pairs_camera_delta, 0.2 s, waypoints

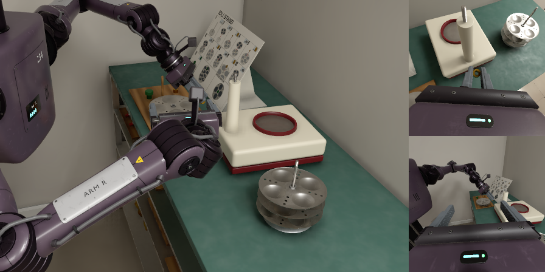R -48 -60 994, -18 -44 88, 98 -8 16, 110. L -7 -118 1394, 64 72 27, -21 50 -84, 17. Base. Camera 837, 4 -85 -52

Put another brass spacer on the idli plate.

R: position x=+0 y=+0 z=+0 rotation rx=+0.1 ry=+0.0 rz=+0.0 | L: position x=+24 y=+24 z=-39 rotation rx=+0.0 ry=+2.6 rz=+1.5 grip=-17 | base forward=+0 left=+0 turn_left=+0.0
